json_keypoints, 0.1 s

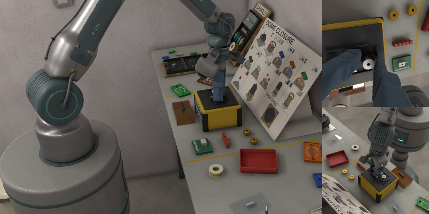R 553 70 117, -13 -17 -98, -59 -78 21, 27. Camera 40 -938 806, 24 81 -53, 93 -35 -10
{"arm": {"points": [568.2, 90.4, 234.0, 566.5, 88.6, 111.8, 539.0, 52.0, 121.7]}}

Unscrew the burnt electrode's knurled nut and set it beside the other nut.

{"arm": {"points": [572.9, 85.1, 234.9, 570.5, 84.3, 112.7, 528.0, 67.5, 122.5]}}
